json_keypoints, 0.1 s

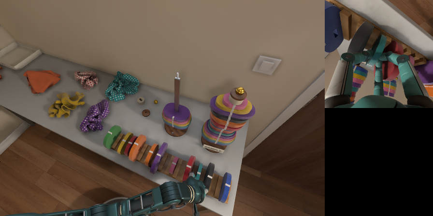R 410 -413 890, 49 -6 -87, 13 99 1, 9, tips 0 -23 152, 7 4 148, -7 4 152. Base. Camera 246 -358 1692, 53 22 -82, 30 -95 -6
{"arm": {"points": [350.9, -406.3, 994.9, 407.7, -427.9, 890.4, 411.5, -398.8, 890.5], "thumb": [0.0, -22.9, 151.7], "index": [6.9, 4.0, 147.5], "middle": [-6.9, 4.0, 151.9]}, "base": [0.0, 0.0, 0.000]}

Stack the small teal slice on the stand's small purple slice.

{"arm": {"points": [350.9, -407.5, 1020.3, 409.3, -423.9, 916.3, 411.9, -404.0, 916.6], "thumb": [0.0, -7.9, 145.1], "index": [0.3, 0.2, 143.5], "middle": [11.5, -6.5, 138.8]}, "base": [0.1, 0.0, 0.001]}
